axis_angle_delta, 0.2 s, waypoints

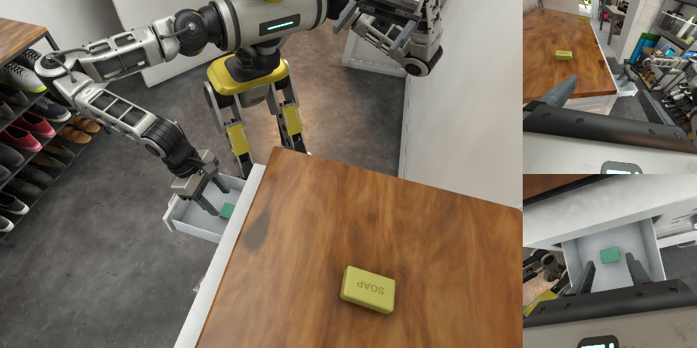R 395 -308 813, 34 31 -89, 68 -73 0, 55. L 352 54 1112, 40 -86 -33, -91 -42 0, 110. Camera 748 -370 1422, -51 25 -82, 44 90 0

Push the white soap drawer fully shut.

right position: -2.6 -2.6 2.9; rotation: 0.34 -0.17 0.93 1.8; gripper: 4.3
left position: 0.0 0.0 0.0
